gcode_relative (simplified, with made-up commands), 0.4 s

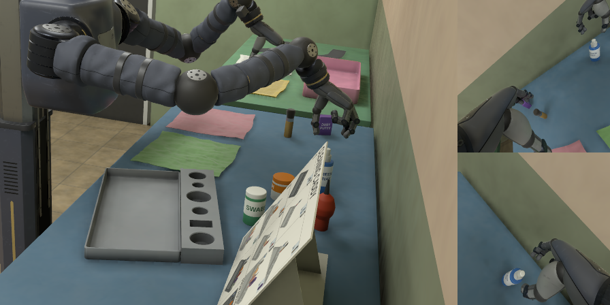R 702 -13 171, 0 0 -100, 97 22 0, 58, tips 15 12 124, 23 84 126, 6 86 125, -10 40 65, -21 39 59. L 512 315 231, 0 0 -100, -100 0 0, 96, tips 15 12 123, 21 -106 124, 4 -106 125, -13 -107 122, -28 -104 102. Base. Camera 594 -1490 669, -9 92 -37, 99 13 9

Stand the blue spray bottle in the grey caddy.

T1 G91 G1 X0.5 Y0.5 Z-5.0 A0.0 B0.0 C0.0 S63.9
T1 M100 (thumb) 0.0 -3.9 0.1
T1 M100 (index) 0.1 1.8 0.0
T1 M100 (middle) 0.0 1.2 0.0
T1 M100 (ring) 0.1 -0.2 1.0
